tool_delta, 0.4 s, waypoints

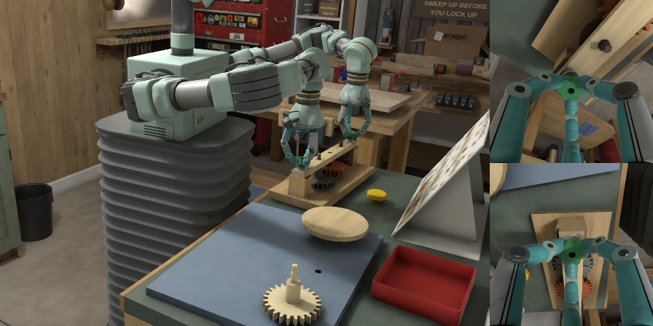R 165 433 1190, 0 100 0, -40 0 92, 22, tips 0 -18 146, 16 11 146, -17 10 146. L 341 431 1445, 0 100 0, -81 0 -58, 23, tips 0 19 146, 17 -9 146, -17 -10 146. Base. Camera 565, 1 35 94, 100 -4 0

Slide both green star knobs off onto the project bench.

R500500498500500372485t500526483i468479474m534481473 L500500500500501373484t500471480i464520471m533520474 B500500500
